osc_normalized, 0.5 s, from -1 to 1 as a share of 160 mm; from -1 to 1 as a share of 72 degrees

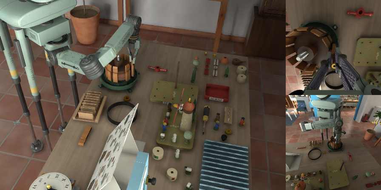R 513 304 177, -2 0 -100, 87 49 -2, 8. Base. Camera 1572 -804 1251, -49 56 -66, 74 67 2

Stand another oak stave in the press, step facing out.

[-0.065, -0.029, -0.076, 0.000, 0.000, 0.000, 1.00, 0.000, 0.000, 0.000]
